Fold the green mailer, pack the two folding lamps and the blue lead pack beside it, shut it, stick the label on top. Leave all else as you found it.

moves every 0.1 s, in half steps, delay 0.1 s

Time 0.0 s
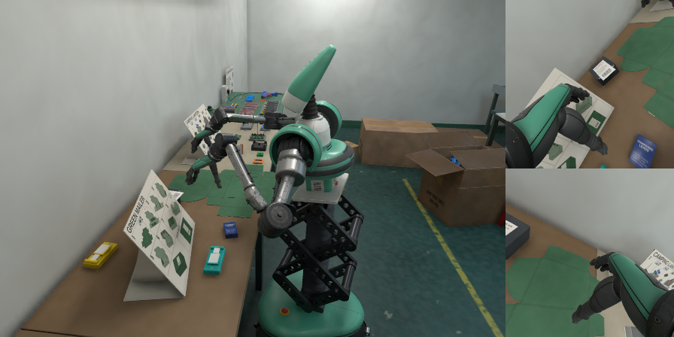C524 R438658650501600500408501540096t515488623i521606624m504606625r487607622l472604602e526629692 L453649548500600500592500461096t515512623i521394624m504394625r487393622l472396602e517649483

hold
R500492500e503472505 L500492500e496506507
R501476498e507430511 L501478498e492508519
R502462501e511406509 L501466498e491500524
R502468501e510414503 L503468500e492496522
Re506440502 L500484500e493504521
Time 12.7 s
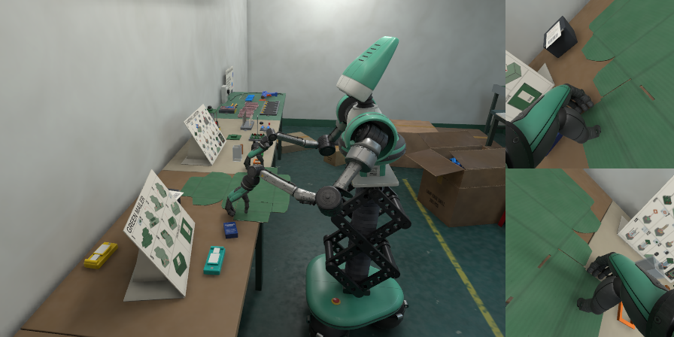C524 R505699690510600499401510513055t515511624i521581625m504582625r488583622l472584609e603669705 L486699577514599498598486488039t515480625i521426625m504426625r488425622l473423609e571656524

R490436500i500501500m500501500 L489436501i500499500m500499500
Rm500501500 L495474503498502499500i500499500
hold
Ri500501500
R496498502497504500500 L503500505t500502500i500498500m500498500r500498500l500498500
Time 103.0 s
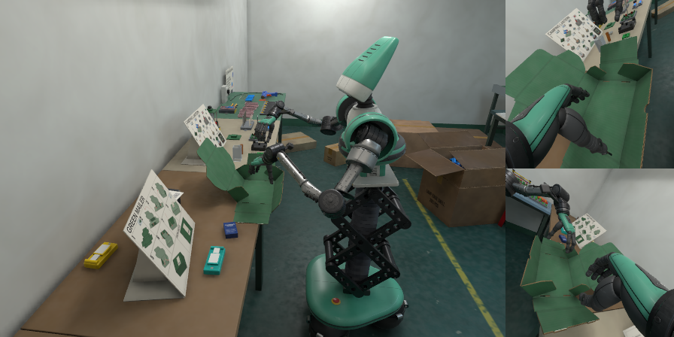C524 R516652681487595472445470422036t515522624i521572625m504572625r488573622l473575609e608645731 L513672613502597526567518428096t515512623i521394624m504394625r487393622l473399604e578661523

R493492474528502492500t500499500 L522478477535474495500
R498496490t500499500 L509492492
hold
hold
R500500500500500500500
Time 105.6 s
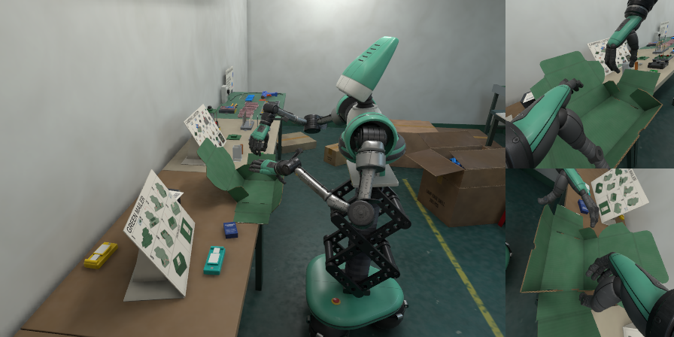C524 R510664655503598519443518420036t515521624i521572625m504572625r488573622l473575609e580642715 L518670609494579560584536461096t515537606i521370607m504370608r487369605l469376585e602667518

R486596447 L515510494532476496500
R486602454 L517510496532476496500
R488592461 L512514495528478497500
R493578476 L507522495520484498500
R499564489 L504532498511492499500
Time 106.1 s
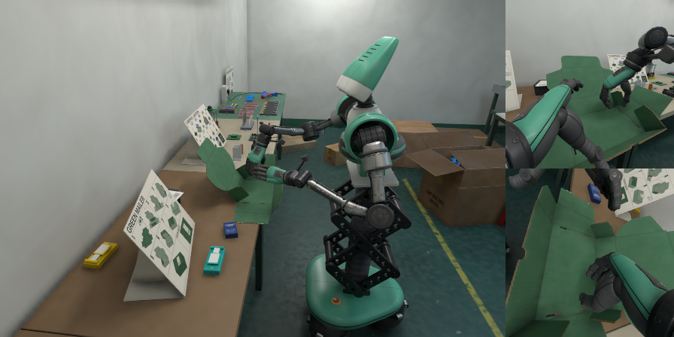C524 R507687644503598522443520420036t515521624i521572625m504572625r488573622l473575609e579650707 L521673608483562576591540488096t515537606i521370607m504370608r487369605l469376585e621671523

R498558496500500500500 L502536501
R499556494 L502538501
R498554496 L500540500
R501542496 L498532499
R503524500i500501501 L500516500
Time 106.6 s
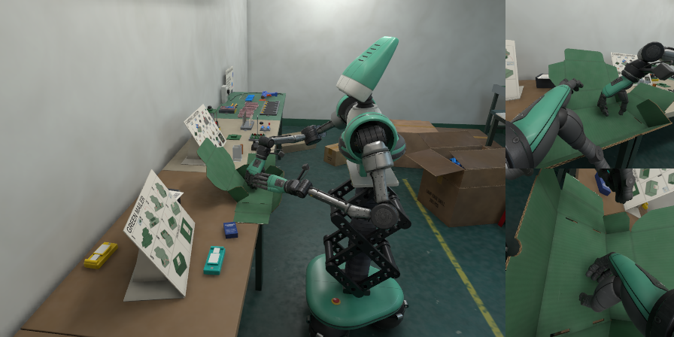C524 R506699642503598521443519420034t515521624i520568624m504572625r488573622l473575609e581654705 L521683608482561577591540490096t515537606i521370607m504370608r487369605l469376585e622670522

Ri501504502
hold
Ri502507502
R505520507i502509503
Ri502510503
Ri502511503 L496498502
Ri501512502
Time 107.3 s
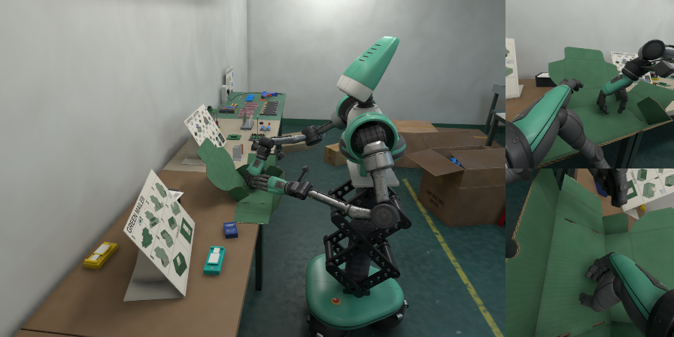C524 R506699642502598520442517420033t515521624i521567624m504572625r488573622l473575609e582654705 L521683608482561577591540489096t515537606i521370607m504370608r487369605l469376585e622670522

Ri501513502
Ri501514502
Ri502515503
Ri502515503 L496500502
Ri502516503 L483500502
Ri502517502 L472500503
Ri502517502 L465500502
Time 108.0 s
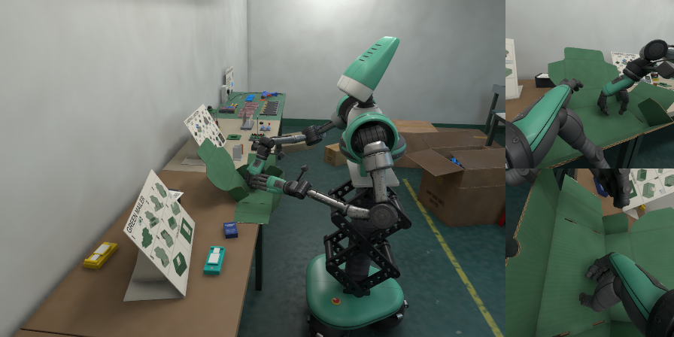C524 R506699642502598520442517420034t515521624i521569625m504572625r488573622l473575609e582654705 L519683609482561577591541489096t515537606i521370607m504370608r487369605l469376585e619671523

Ri502518502 L463500503
Ri502519502 L462502502
Ri502519502 L463506503t496499501
Ri502520502 L473510504t494499501
L485512503
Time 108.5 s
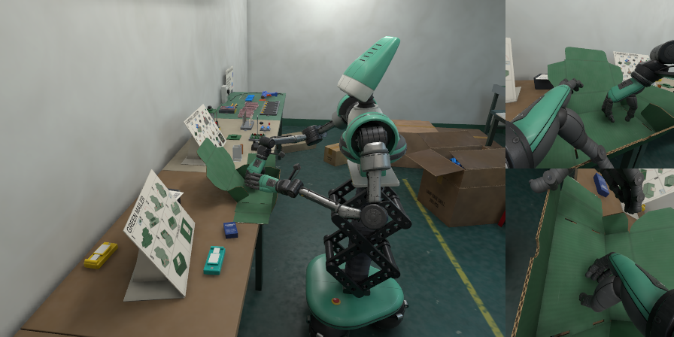C524 R506699642501598520442517420034t515521624i521569625m504572625r488573622l473575609e582654705 L512681609483561577591539489096t521537606i521370607m504370608r487369605l469376585e612672524

Ri502521501 Lt491498501
Lt490498501
Ri502521501 L492512504t491498501i500501501r500501501l500500499
Ri503522501 L479512503500498500500t493498502m500501501
L466512503500498497500t492497502e480510518
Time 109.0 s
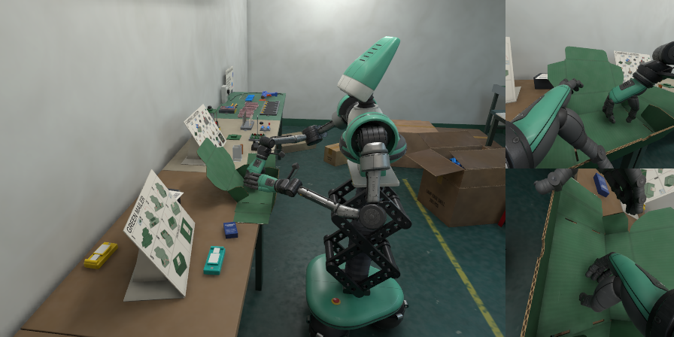C524 R506699642501598520442517420035t515521624i521570625m504572625r488573622l473575609e582654705 L510681609484562577592537489096t521537606i521371608m504370608r487370605l470377586e611673525

L461510504499500494500t491497502e472508518
Ri503522501 L461510504499500494500t490497502e470506514
Ri502523501 L469516503499500489500t489497502
Ri502523501 L479520501499500486500t488496502
Ri502523501 L483518499499498492500
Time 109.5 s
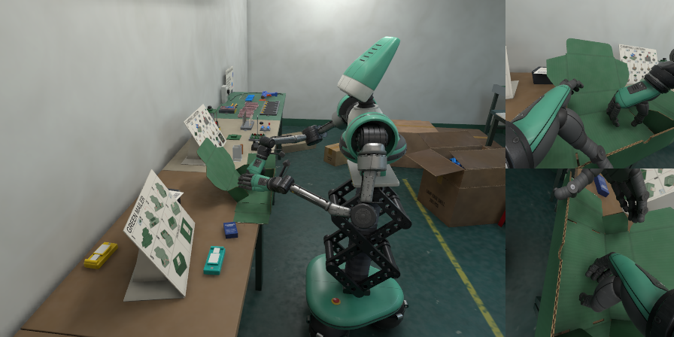C524 R507699643501598520442517420035t515521624i521571625m504572625r488573622l473575609e582654705 L504682610491564576596526489096t520537606i521371608m504371609r487370606l470378587e603674529

Lt486495502
Ri503523501
Lt485495503
L490514500t491494504i500504503m500503502r500504503l501504504
L500514497499502504500t495490508i500509507m500508507r500509507l501506506
Ri503523500 L509514495500502503500t496487510i500512509m500512509r500512509l501506506
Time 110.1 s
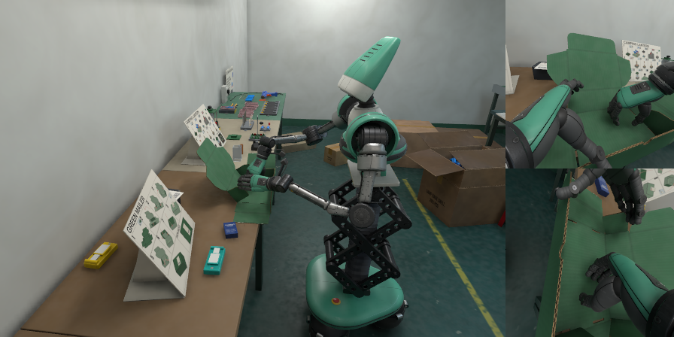C524 R507699643501598520442517420036t515521624i521572625m504572625r488573622l473575609e582654705 L505682610492565576597524490096t518537606i521373610m504372610r487372607l471381591e603674529

L518516494500502500500t496487510i500505504m500510508r500505504l500503503
L521518494500502497500t496489508i500505504m500505504r499505504
Ri503525500 L522518495501500493500t496495504i500502501m500500499r499506504l500503502
Ri502525501 L522520495500500490500t495501499i500503502m500499499r499507505
L519522495499500486500t494499500i500505502m500502501r499508505l500504503
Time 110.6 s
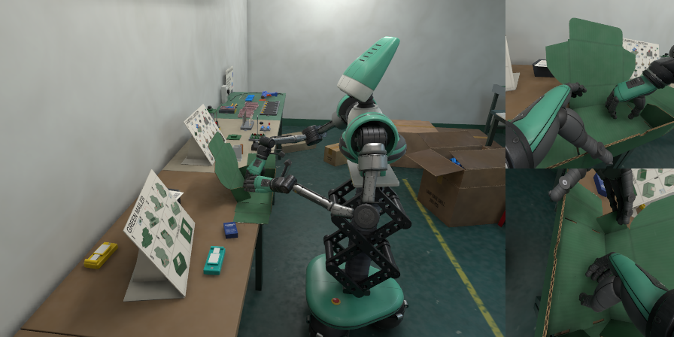C524 R506699643502598520442517420035t515521624i521571625m504572625r488573622l473575609e582654705 L510684608494565575597520490096t520525616i521384618m504383618r489382615l472388597e608674527

L515520494499502486500t495497500m500503502r498507504l500503503
L505516494499502489500t496495502i500504502m500504502l500504503
L497512495501502493500t497495502i500503502m500503502r498504502
L493510496501500496500m500503502l501502501
Lt498496502i500503502m500503502r497501501l501501501
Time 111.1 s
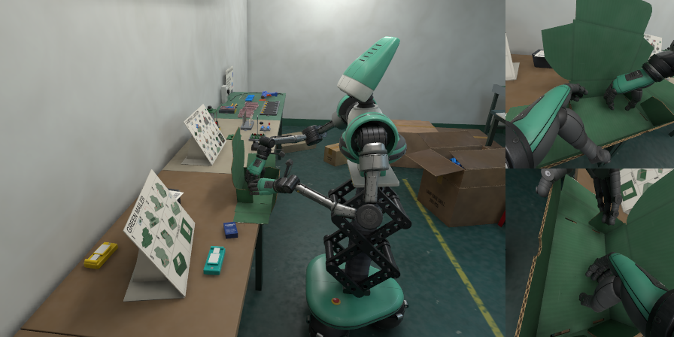C524 R506699643502598520442517420035t515521624i521571625m504572625r488573622l473575609e582654705 L514686608500566575599513489096t517521617i521389621m504387621r490392621l471394601e609673526

Lt498495502i500504502m500504502r497501501l500501501
Li500504502r497501500l500501501
Lt498498501r497502500l501502501
Ri502525500 Lm500501501l501502501
Rt500495500i502531499m500505500r500505500l500505500 Lt499494502i500503501m500503501
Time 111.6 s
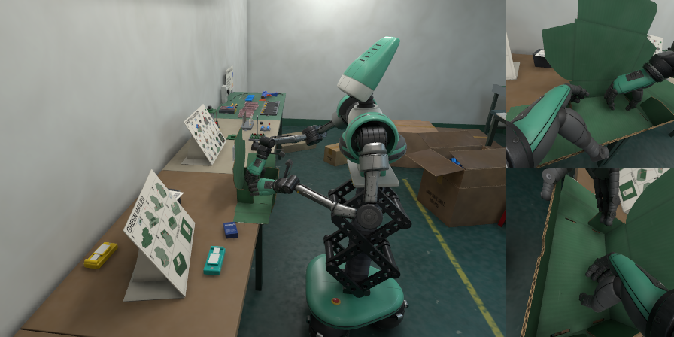C524 R506699643502598520442517420035t515521624i521571625m504572625r488573622l473575609e582654705 L513686607499566575599513489096t516518619i521394623m504391623r490396622l471396602e609673526

Rt500491500i502536497m500509500r500509500l500509500 Lt499490503i500505502
Ri502538496 Lt499489503i500506502m500504501r498500500l501502501
Ri502539495 L493508499t499487504i500508503m500507502r498504500l501504503
Ri502536495
Ri502532495 Lt499494502r498504500l501505503
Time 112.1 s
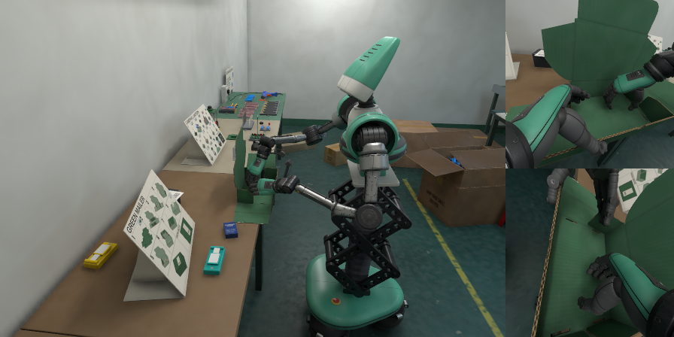C524 R507699643501598520442517420054t515513624i521583625m504581625r488581622l473584609e582654705 L513686607500567575599513489092t516507623i521402626m504398625r490399622l471397603e609673526

Lt499501500i500499500m500501500r498502500l501504502
Ri502526496 Lt499504499
R502512501i502523497 L494506498t499502500i500499499m500505499r498501500l502504502
R506476505i502521497 Lt499498502i500504499m500505500r498506500l502508503
R511436512i502513498 L494504498t499497502
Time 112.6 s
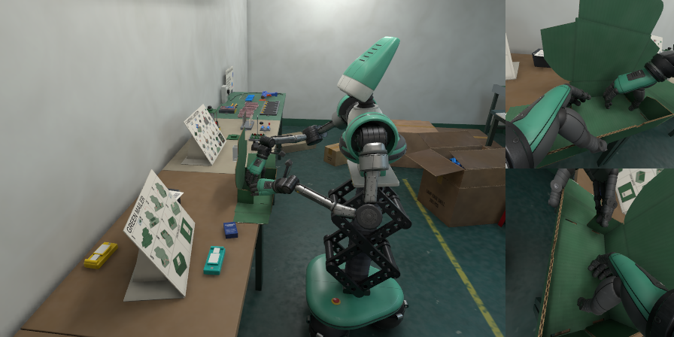C524 R507698643502598520443517420064t515512624i522601624m504581625r488582622l473584609e582654706 L513686607500566575599513489091t516509623i521404627m504403625r490405622l471401605e609674526

R511400522i499487502 Lt499497501i500501498
R513392534i498477503e492458532 L498506499t499498501
R515388548i498478502 Lt499499500m500499500
R514390561497500500500 L498506499t499500500i500499500
R515400570492500501500
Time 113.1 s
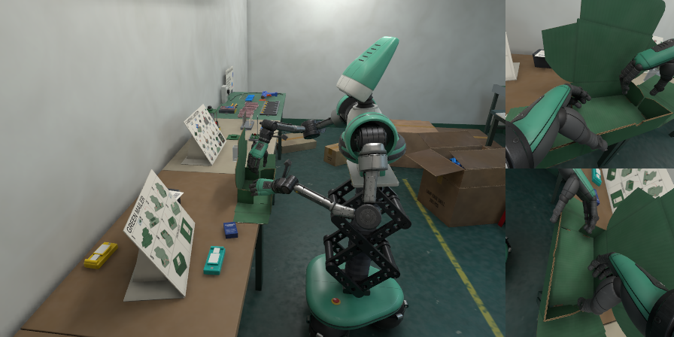C524 R511673651503598521443519420055t515512624i521584625m504581625r488582622l473584609e581645715 L512686607500566575599513489088t516508624i521406625m504404626r490411622l471405607e608673526

R514420574478498505500 L498504499
R516456581456496513500 Lt499499500
R517486586438494519500
R517498589432494522500 L498504499
R514500590432496522500
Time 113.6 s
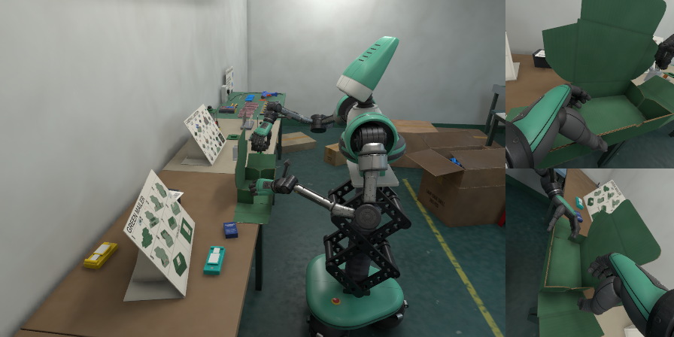C524 R515659670491599487445484418054t515512624i521582625m504581625r488582622l473584609e604645730 L512686607500566575599513489089t516509624i521405625m504404626r490411622l471405607e608673526

R513500588431496521500 L497504497
R513502588430496522500
R513506588431496524500
R514514584431498521500 L498504499
R513526573430502515500
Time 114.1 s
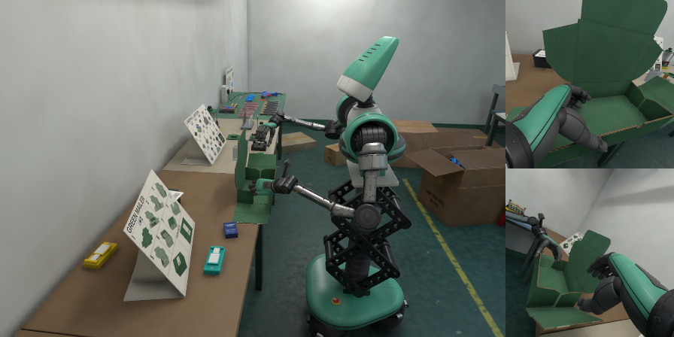C524 R518657690474570433458430443054t515512624i521582625m504581625r488582622l473584609e618658724 L512686607500566575599513489090t516509624i521405625m504404626r490412622l471405607e608673526

R513544560431508508500 L496504499
R513564547430514500500
R513572529437516495500 L498502499
R507568504451512493500e502544434 L498502499
R502554478468508495500e498536439
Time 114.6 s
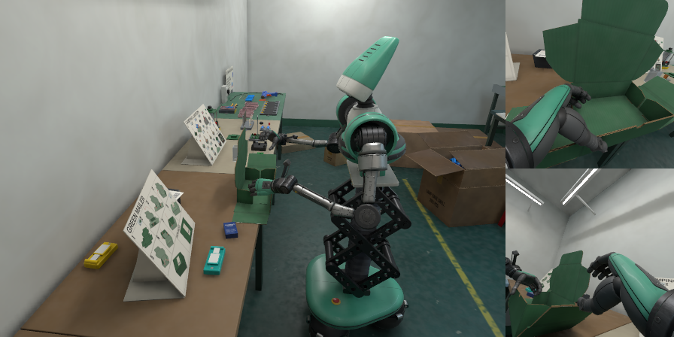C524 R522668702463521410458409496054t515512624i521582625m504581625r488582622l473584609e619671709 L511686607500566575599513489090t516509624i521405625m504404626r490412622l471405607e607673526

R497542456484504497500e501526452 L497502497
R495528452
R496514471
R498504490
R500502500
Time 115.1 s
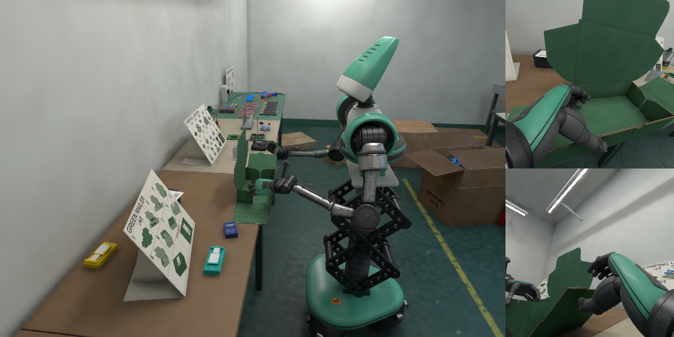C524 R521676693460512409457410507054t515512624i521582625m504581625r488582622l473584609e619675701 L511686607500566575599512489090t516510624i521405625m504404626r490412622l470405607e607673526

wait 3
R500498500
hold
hold
R500500500
hold
Ll502502501
Lt499501500i500497499m500497499r498494499l502500500
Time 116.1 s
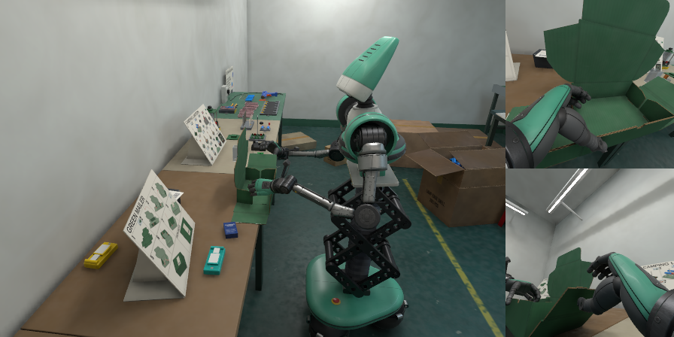C524 R521676693461512409457410507054t515512624i521582625m504581625r488582622l473584609e619675701 L511686607500566575599512489090t516510624i521405625m504404626r490412622l470405607e607673526

L497500500t499505498i500489497m500490498r498491499l502495497
Lt500509496i500484496m500485497r498484498l501490495
L496500502t500507496i500487496m500487497r498479497l500488493
Lt500505497r497481496l501490494
L497500500t502503498r497485495l502493495
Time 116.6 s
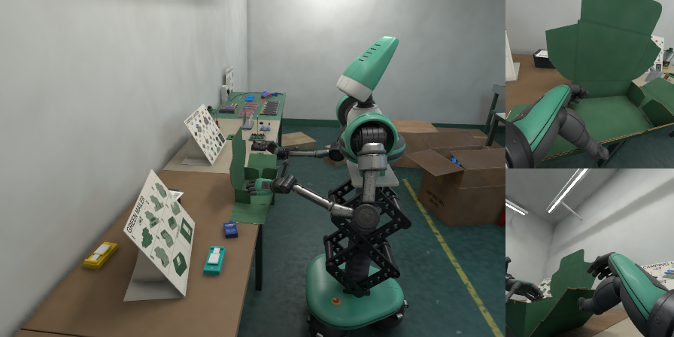C524 R522676693461512409457410507054t515512624i521582625m504581625r488582622l473584609e619675701 L511685607500566575599512489096t515520619i521389621m504388622r489390619l469391599e607673526

Lt501502499r497492497l503496497
Lt499497501i500502501m500502501r498505503l503506504
Lt499490503i500505502m500504501r498509504
Lt489499500i500506502r498506503
Lt491492503i500504501r498498500l502501501
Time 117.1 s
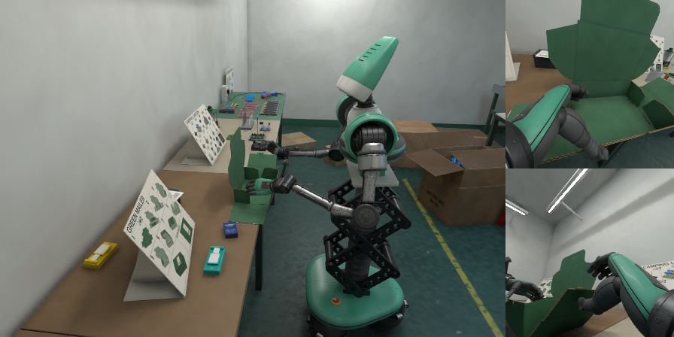C524 R521676694461512409457410507054t515512624i521582625m504581625r488582622l473584609e619675701 L510685607500566575599512489096t514517619i521393622m504391623r489392620l470392600e607673526

Lt494488504r498494499
Lt500486504
Lt501491502r497497499
Lt501499500
Lt500502500
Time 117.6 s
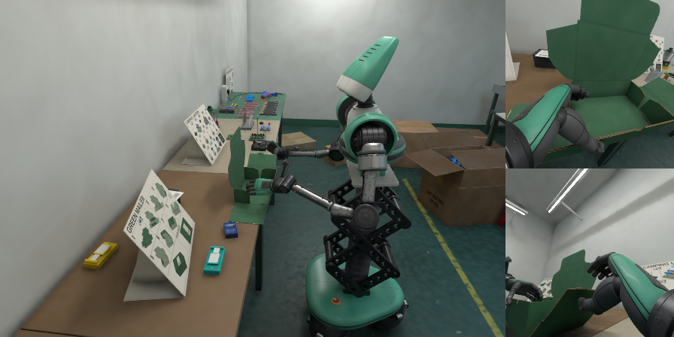C524 R521676693461512409457410507054t515512624i521582625m504581625r488582622l473584609e619675701 L510685607500566575599512489096t511508623i521394622m504391623r489388620l470392600e607673526

Lt500502500r498497498l502500500
hold
hold
hold
Lt504485502
